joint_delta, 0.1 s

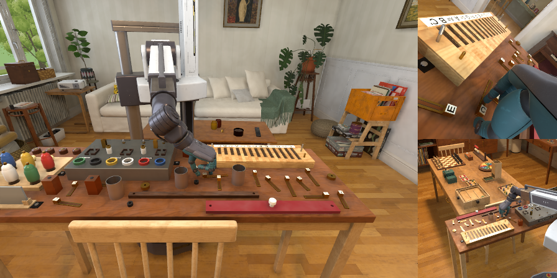R joints 8 76 84 40 -76 -96, 615 41 22, 0 3 -100, 21 98 3, 12, tips 15 26 122, 15 69 123, 6 36 87, -8 31 78, -18 32 70. Torso joints 706. Base. Camera 1156 -145 426, -84 31 -44, 34 94 2

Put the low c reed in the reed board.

R500497500500503498501t500500500i500500500m500500499r500500500l501501499 B500500500
